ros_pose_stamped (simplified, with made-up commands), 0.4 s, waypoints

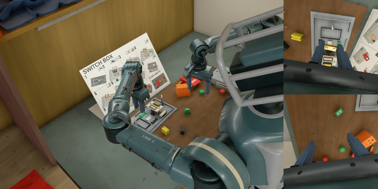R 409 -200 142, 0 0 -100, 96 28 0, 75. L 545 39 121, -1 0 -100, 100 -2 -1, 29. Base. Camera -182 577 957, 61 -47 -64, -68 -72 -12
right_pose: {position: {x: 0.4094, y: -0.2003, z: 0.1423}, orientation: {x: -0.599, y: -0.800, z: 0.001, w: 0.001}}
right_gripper: {position: 0.0747}
left_pose: {position: {x: 0.5448, y: 0.0394, z: 0.1210}, orientation: {x: -0.714, y: -0.700, z: 0.002, w: 0.003}}
left_gripper: {position: 0.0288}
base: {forward: 0.0000, left: 0.0000, turn_left: 0.000}

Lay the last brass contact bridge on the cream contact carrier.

right_pose: {position: {x: 0.4093, y: -0.2004, z: 0.1419}, orientation: {x: -0.599, y: -0.800, z: 0.001, w: 0.001}}
left_pose: {position: {x: 0.5509, y: -0.0314, z: 0.0980}, orientation: {x: -0.678, y: -0.735, z: 0.004, w: 0.000}}
left_gripper: {position: 0.0240}
base: {forward: -0.0001, left: -0.0002, turn_left: 0.000}
